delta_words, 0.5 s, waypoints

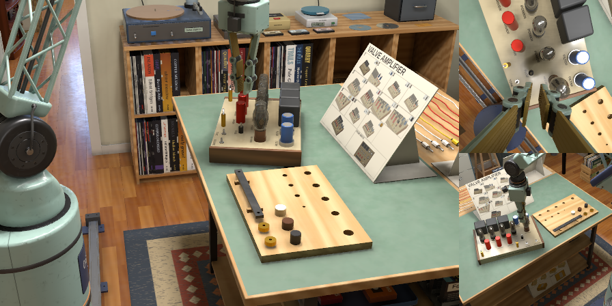R 39 596 1618, 0 100 0, 86 0 -52, 15. Camera 809, 0 45 89, 100 0 0

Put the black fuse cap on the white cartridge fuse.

R right 40 down 24 near 180 ccw 10
